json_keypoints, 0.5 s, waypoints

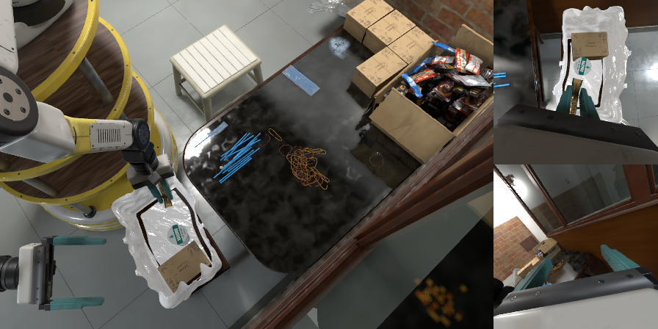R 597 -94 725, 61 78 -14, 72 -62 -32, 110. L 464 101 504, 29 -10 -95, -33 -94 0, 18. Camera 856 113 1452, -31 23 -92, 64 77 -2
{"right": {"points": [524.1, -187.4, 742.1, 550.9, -53.6, 746.0, 644.0, -134.2, 704.2]}, "left": {"points": [428.9, 113.0, 618.5, 457.5, 83.1, 504.2, 469.9, 118.9, 504.2]}}

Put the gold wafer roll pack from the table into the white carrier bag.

{"right": {"points": [524.1, -187.2, 742.2, 550.9, -53.4, 745.9, 644.0, -134.0, 704.3]}, "left": {"points": [431.4, 81.9, 527.2, 463.0, 57.1, 412.7, 470.3, 92.4, 412.8]}}
